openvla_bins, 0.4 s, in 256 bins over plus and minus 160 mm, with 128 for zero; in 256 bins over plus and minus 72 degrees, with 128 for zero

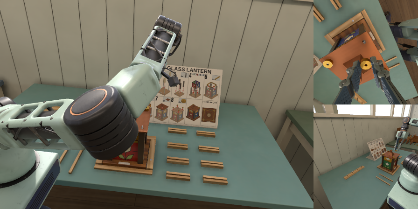R -67 13 749, -34 76 56, -33 46 -82, 25. Base. Camera 657, 8 -85 -51

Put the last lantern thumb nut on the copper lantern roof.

134 149 130 129 125 127 0 128 128 128
